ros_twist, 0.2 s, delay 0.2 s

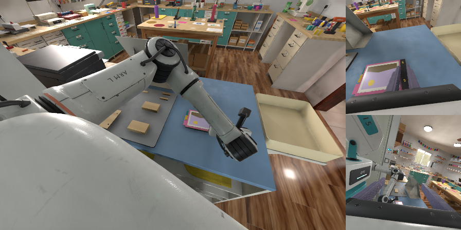R 425 -227 450, 2 100 -7, 99 0 16, 128. L 536 36 30, 75 25 -61, 31 -95 -1, 21. Base. Head 34 50. Camera 134 43 472, 54 36 -76, 55 -83 0

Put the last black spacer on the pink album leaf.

right_twist: {linear: {x: 0.000, y: 0.000, z: 0.000}, angular: {x: 0.00, y: 0.00, z: 0.00}}
right_gripper: {position: 0.128}
left_twist: {linear: {x: -0.002, y: 0.001, z: -0.001}, angular: {x: 0.00, y: 0.00, z: 0.00}}
left_gripper: {position: 0.016}
cmd_vel: {linear: {x: 0.000, y: 0.000}, angular: {z: 0.00}}
head: {pan: 0.00, tilt: 0.00}
